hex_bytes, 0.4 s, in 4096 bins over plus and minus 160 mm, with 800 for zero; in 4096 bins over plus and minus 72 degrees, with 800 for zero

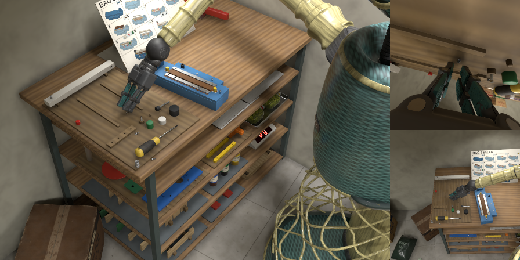R -245 1228 1378, -50 68 -53, 72 0 -69, 18. Base. Camera 1276, 0 70 71, 100 0 0

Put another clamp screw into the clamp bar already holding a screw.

88F7F38127F673A7EFD7A800800800
